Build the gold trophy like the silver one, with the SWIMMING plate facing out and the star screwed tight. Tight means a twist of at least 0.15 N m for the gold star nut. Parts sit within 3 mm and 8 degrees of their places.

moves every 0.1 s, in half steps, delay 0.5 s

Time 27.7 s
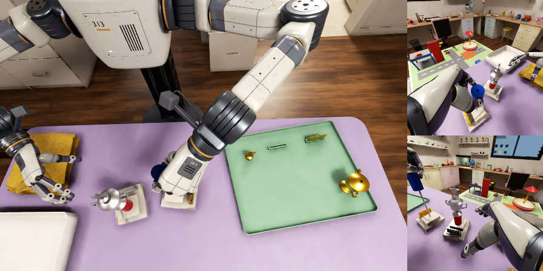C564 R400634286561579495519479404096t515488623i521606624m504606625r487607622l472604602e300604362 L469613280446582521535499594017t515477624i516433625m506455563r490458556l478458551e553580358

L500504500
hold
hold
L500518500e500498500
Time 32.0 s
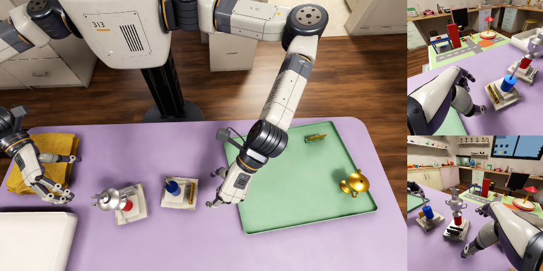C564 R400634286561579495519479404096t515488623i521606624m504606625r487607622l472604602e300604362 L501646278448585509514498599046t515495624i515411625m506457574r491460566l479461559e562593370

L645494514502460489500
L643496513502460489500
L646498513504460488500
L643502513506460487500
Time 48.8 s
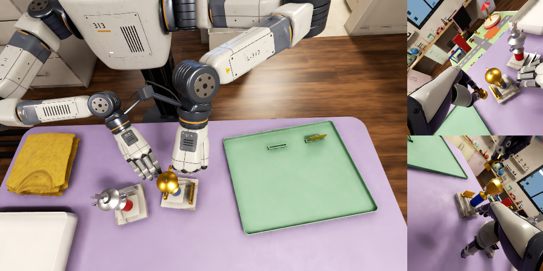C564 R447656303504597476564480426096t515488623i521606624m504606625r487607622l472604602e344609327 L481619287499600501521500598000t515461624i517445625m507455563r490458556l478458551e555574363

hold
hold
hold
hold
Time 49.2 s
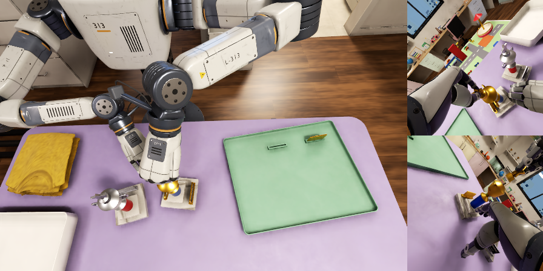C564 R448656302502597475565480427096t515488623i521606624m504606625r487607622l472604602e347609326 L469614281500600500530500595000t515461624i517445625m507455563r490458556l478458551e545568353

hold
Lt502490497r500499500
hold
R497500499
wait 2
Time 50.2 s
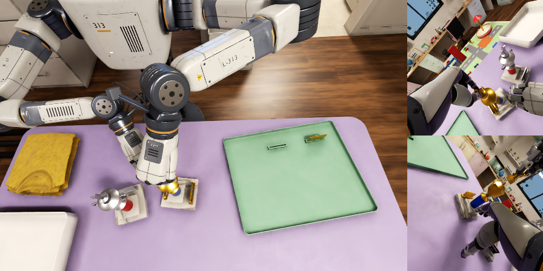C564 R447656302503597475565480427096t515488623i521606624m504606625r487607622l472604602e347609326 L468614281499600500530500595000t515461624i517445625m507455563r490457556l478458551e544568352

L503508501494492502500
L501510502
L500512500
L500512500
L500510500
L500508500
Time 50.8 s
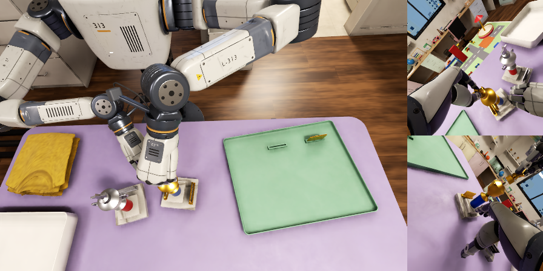C564 R447656302503597475565480427096t515488623i521606624m504606625r487607622l472604602e347609326 L468615281499600498528502596000t515461624i517445625m507455563r490457556l478458551e545568353

L500506500
hold
hold
R509506492 L500502500500526500500
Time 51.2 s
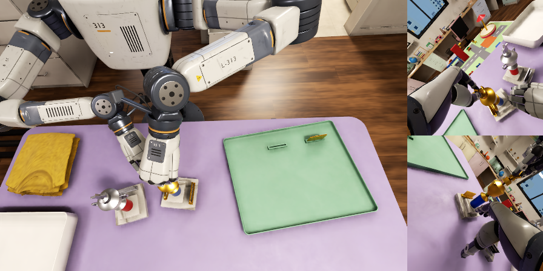C564 R447656302503597475565480427096t515488623i521606624m504606625r487607622l472604602e347609326 L468617281499600497526504596000t515461624i517445625m507455563r490457556l478458551e545569353

R516512485 L500502500500554500500
R522520479 L502504499500574500500
R519522478 L502504499500574500500t501493497i501508497
R514524484 L500504500500558500500t500498499i501503499e505522497
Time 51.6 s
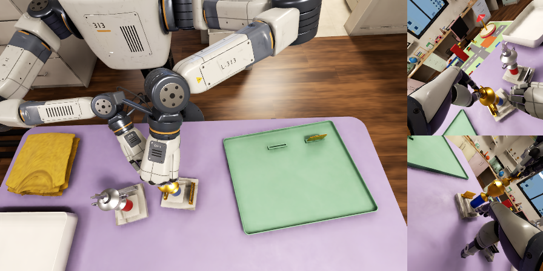C564 R447656303503597475565480427096t515488623i521606624m504606625r487607622l472604602e347609326 L468618281499600496526504596000t515461624i517445625m507455563r490457556l478458551e545570353

R508524490 L500502500501536502500t499501500i500499500
R505524497 L500502500501518502500t499503500i500497500
R502522499 Lt499505500i500495500
R500520500 L500498500t499516500i499485500m500502503r500501502l500502504
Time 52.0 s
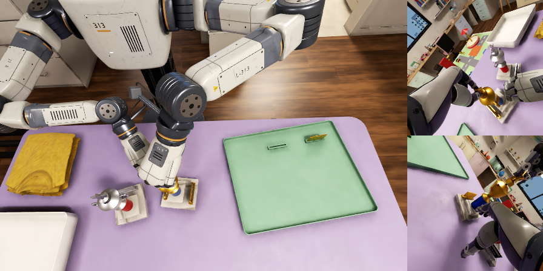C564 R450659300502597475565480427096t515488623i521606624m504606625r487607622l472604602e349610326 L468618281498600497558504582000t516461624i516444625m507455563r490457556l478458551e548574354

R499516498 L499494503t499514500i499487500m500502505r500502506l500501503
R497516499 L498494515498500501500t499510500i499491500m500501507r500501504l501502506
R499514498 L499498529494500506500m500500506r500501503l500500503
L509502537490500511500m500499506r500500502l500500503
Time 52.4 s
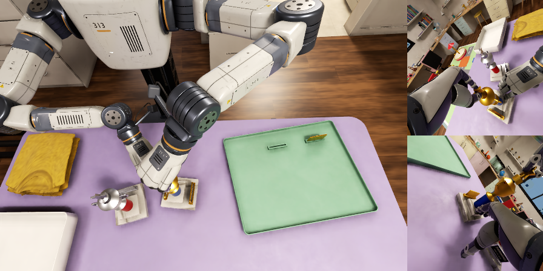C564 R452663298502597475565480427096t515488623i521606624m504606625r487607622l472604602e351612326 L468618281497600498575504567000t516463624i516442625m507455563r490457556l478458551e548577353

L522506538486500516500i500501500l500500502
Rm501498501 L536508530483500518500r500500502
Ri500498501 L545508514481500519500r500500502
L547508491485500517500i500504499m500500501r500500502l501500501
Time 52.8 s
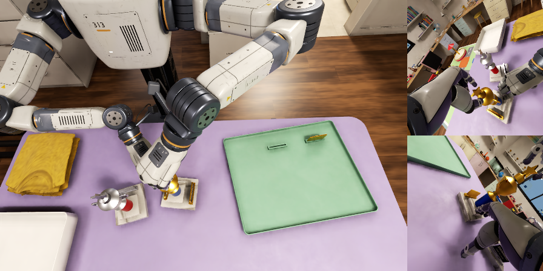C564 R452664298504596474565478427096t515488623i521607624m504607625r487607622l472604602e351614326 L468617283496600497575505566019t515477624i515429625m507457569r490459561l478460556e549577354

Ri501498501m501498502 L539508472487500518500i499505499r500500502
L518508458490500514500
L499508453492500510500i499501500r500501501l500501501
Rm501498501 L477506460496500505500r500501501e483490470
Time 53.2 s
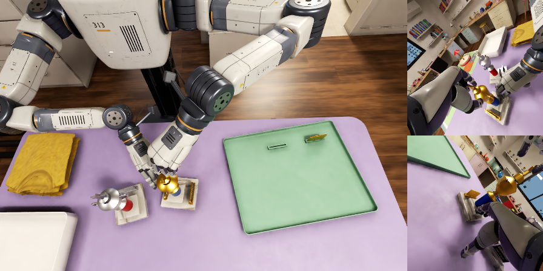C564 R452664298504596473565477427096t515488623i521607624m504607625r487607622l472604602e351614326 L472618289486598487573519565021t515478624i515426626m507456573r490459563l478460558e557582363

Rm501498501 L464504473i500498501e483488470
L459502495i500496501e486484478
Rm501498501 L460502516i500496501
L474502533i500496500
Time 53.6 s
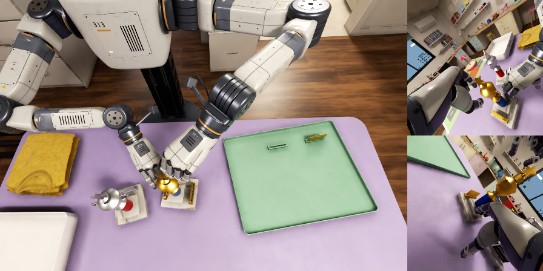C564 R452664298504596473565477427096t515488623i521606624m504607625r487607622l472604602e351614326 L477619284476595478571532563018t515478624i515433625m507456574r490459565l479460559e561587370

L493502540i500497500
L516502537
L533502529i500501500
L541502509i500503500
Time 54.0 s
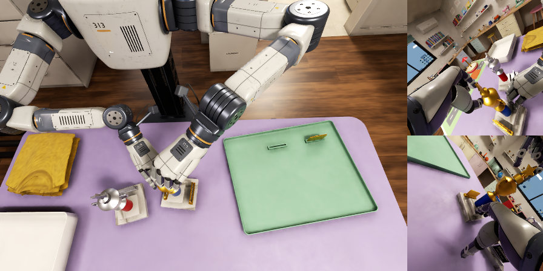C564 R452664298504596473565477427096t515488623i521606624m504607625r487607622l472604602e351614326 L471619281475594478570534563018t515477624i515431625m507456574r490460566l479461560e558586364

L544502491i500505500
Ri500498501m501497501 L536502470
L522502457i500505499
L499502453
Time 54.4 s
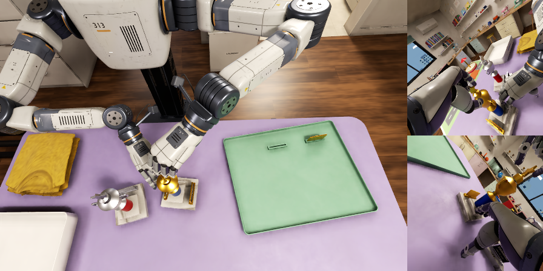C564 R452664298504596473565477427096t515488623i521606624m504607625r487607622l472604602e351614326 L469619287475594477570534563021t515477624i515426626m507456574r490460566l479461560e560586368

L478502457
L462502477
L456502495i499496501e485482476
L461502518i500495501
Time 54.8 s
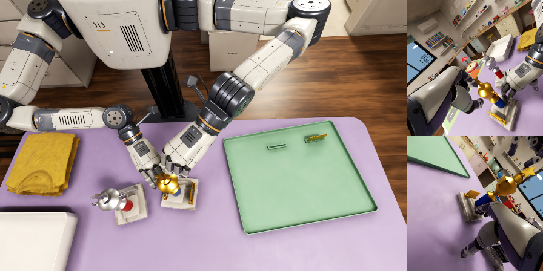C564 R452664298504596473565477427096t515488623i521606624m504607625r487607622l472604602e351614326 L477619287474594478570534562019t515478624i515430626m507456574r490460566l479461560e562588372

L473502532
L494502539i500497500
L513502539i500499500
L533502529i500501500
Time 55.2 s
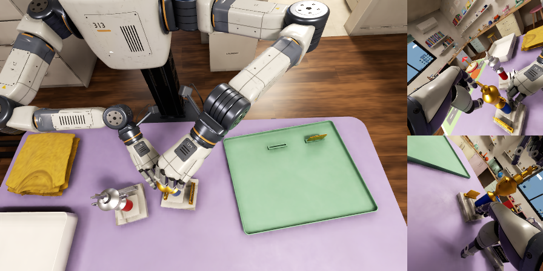C564 R452664298504596473565477427096t515488623i521606624m504607625r487607622l472604602e351614326 L474620280475594478570534563018t515478624i515434624m507456574r490460566l479461560e559587365

Ri500499501 L542502514i501503500
Rm501497501 L543502489i501505500
L536502470
L518502458i500505499
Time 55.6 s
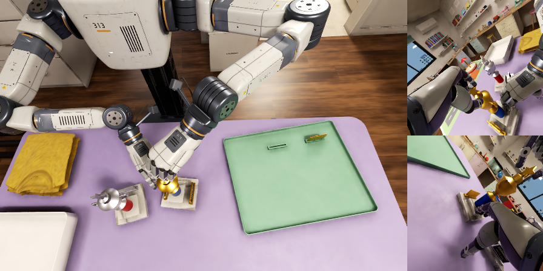C564 R452664298504596473565477427096t515488623i521606624m504607625r487607622l472604602e351614326 L468620285475594477570534563021t515477624i515427626m507456574r490460566l479461560e559585366

Rm501496501 L500504452
L477504460i499500500
L462502474e480484465
L457502496i498496501e485482476
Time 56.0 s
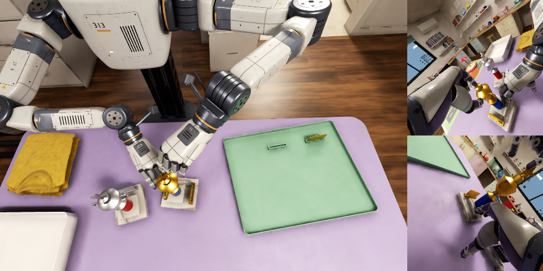C564 R452664298504596473565477427096t515488623i521606624m504607625r487607622l472604602e351614326 L476620288474594477570534562020t515478624i516428626m507456574r490460566l479461560e562587372

L460502516i499495500
L474502533i499495500
L491502541i500497500
Ri500501500 L515502538
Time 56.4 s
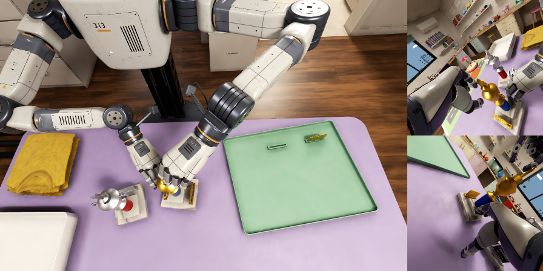C564 R452664298504596473565477427096t515488623i521605624m504606625r487607622l472604602e351614326 L475620281474594478570534563017t515478624i516434625m507456574r490460566l479461560e560587367

L533502529
L543500511i501503500
L544502491i501504500
Rm501496501 L536502470i500505500
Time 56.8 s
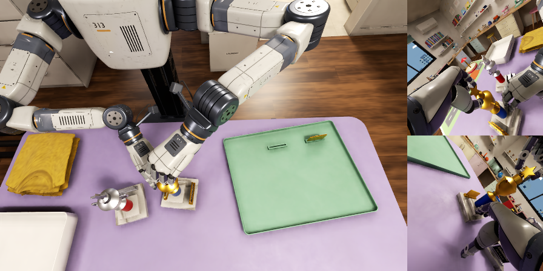C564 R452664298504596473565477427096t515488623i521605624m504606625r487607622l472604602e351614326 L468620284475594478570534563021t515477624i514427625m507456574r490460566l479461560e558585365

L520504457i500505499
Ri500499501 L497502454
L479502459e477482460
Ri500498501 L466500477504500495500i499498500e475476461
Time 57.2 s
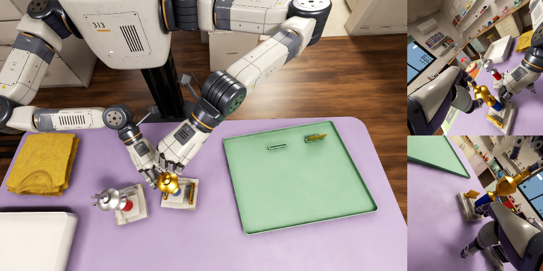C564 R452664298504596473565477427096t515488623i521607624m504607625r487607622l472604602e351614326 L474620289475594477570534562021t515477624i515426626m507456574r490460566l479461560e562587371

Rm501496501 L463500490508498490500i499496501
L467498504514500484500i499495501
L476496511518500479500t500495500i500502501
L482496505523500476500t500490500
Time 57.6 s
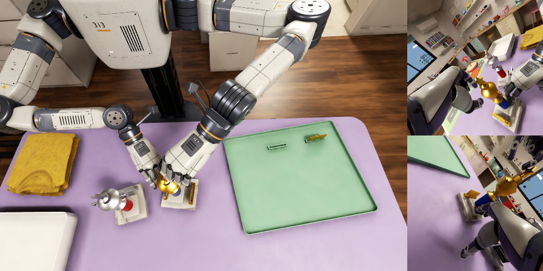C564 R452664298504596473565477427096t515488623i521606624m504607625r487607622l472604602e351614326 L476620282474594478570534562018t515478624i516433624m507456574r490460566l479461560e561588369

L484498494524500475500i500505500
Rm502496502 L488500489521500477500t500496500i500501499
Ri501498501 L491500489514500481500i500502499
L496500493508500490500t501498499i501506499m500500499r500500499l500500499
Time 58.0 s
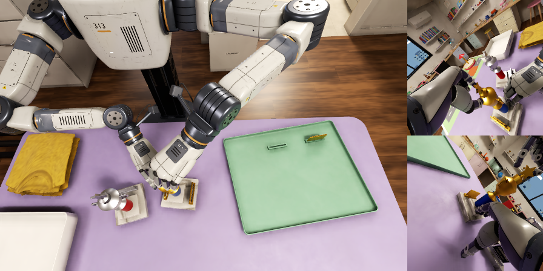C564 R452664298504596473565477427096t515488623i521606624m504607625r487607622l472604602e351615326 L470620281481597484572525564019t515477624i515430625m507456574r490460566l479461560e556583362

Lt501494498i502510498m500500497r500500497l501500498
Rm501495501 L502502496502500499500t501491497i502511497l501500497
Lt500494499i501508498m500500497r500500497
Lt499500500i500502500m500500497r500500497l501500497
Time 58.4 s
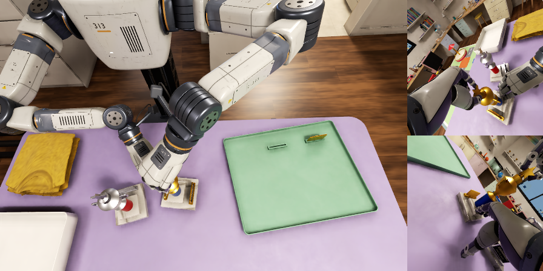C564 R452664298504596473565477427096t515488623i521606624m504607625r487607622l472604602e351615326 L468619281495600496575506566008t515468624i515434625m507456574r490460566l479461560e549577354

Ri500499500 L502500499500516500500t499502501i499499501m500500497r500500497
L503498498500546500500t499500500i500501500m500500497r500499498l500499498
L503498498502580499500m500500497
L503500498502606499500t500498500i501504499
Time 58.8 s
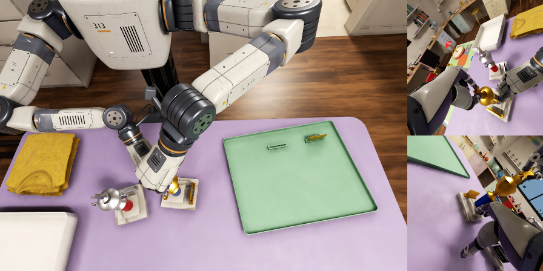C564 R452664298504596473565477427096t515488623i522606624m504606625r487607622l472604602e351615326 L468619281500600500575500567001t516464622i516440624m507456572r490460563l479461557e546575352

L501502497500618500500i501505499r499499499l500499499
Ri500501500 L501502497501622502500
L499502498501618502500t499499500
L500502500500606500500t499498499e413498442
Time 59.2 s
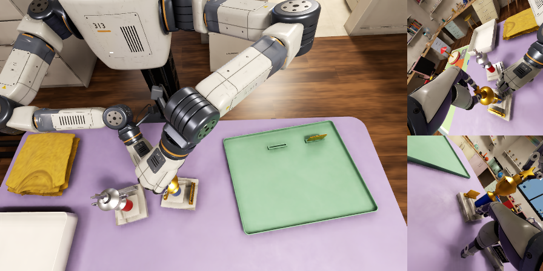C564 R452664298504596473565477427096t515488623i521605625m504606625r487607622l472604602e351615326 L468619281500600500586500552003t516465623i515439625m507456568r491460560l479461555e546577351

Ri500501500 L500502500500592500500t498496499i501506498
Rm500496501 L502502499501578497500t498494498i501507498m500500499r500499499l500500499
L502502499502560499500i501508498m500499498r500499498l500499498
L502502499501538497500t497492497i501509497
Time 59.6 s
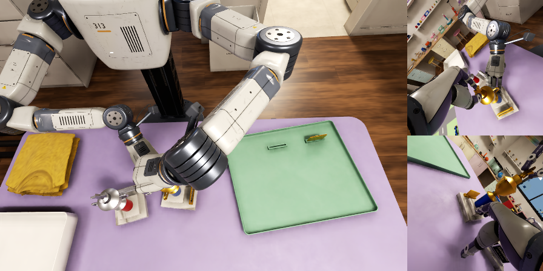C564 R452664298504596473565477427096t515488623i521605624m504606625r487607622l472604602e351615326 L468619281500600500598500478003t516465624i516439625m507456566r490459559l479459554e536584340

L503502501499522498500t497491497i502510497m500499498r500499498
Rm501495502 L503502501500516500500t496491497l500500499e487492494
Ri500499501 L502500499500516500500
L502500499502516499500m500500499r500499499
